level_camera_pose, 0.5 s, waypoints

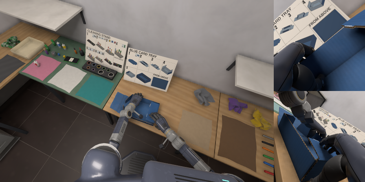R 175 952 290, -33 80 50, -45 -60 66, 94, tips 15 -5 125, 22 105 124, 4 103 125, -13 98 122, -28 97 106. L 75 984 485, 25 85 46, -41 52 -75, 25, tips 12 -34 120, 21 -74 125, 4 -75 125, -12 -71 121, -27 -75 109. Base. Camera 1004, 4 86 50, 100 -5 0
R544738323467580550455440566094t500500500i500500500m500500500r500500500l500500500 L519746371525585546459552425025t500500500i500500500m500500500r500500500l500500500 B500500500

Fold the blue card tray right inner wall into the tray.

R544738325459580545447440559082t500506502i499493503m500496501r500498500l500499500 L520748371525586545458551425040t504515504i500501500m500499500
